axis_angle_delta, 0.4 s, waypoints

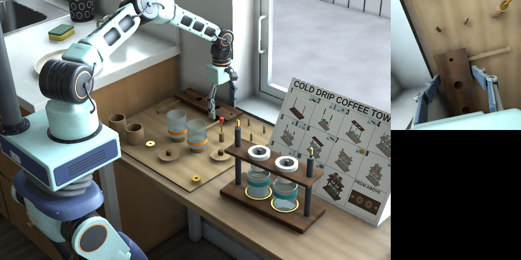R 671 75 775, 0 1 -100, -100 0 0, 92. Base. Camera -690 -1292 1881, 57 63 -53, 73 -69 -4

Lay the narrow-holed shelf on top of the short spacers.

position: 0.0 0.0 -0.3; rotation: -0.43 -0.02 0.90 0.8; gripper: 6.8
base: 0.0 0.0 0.0
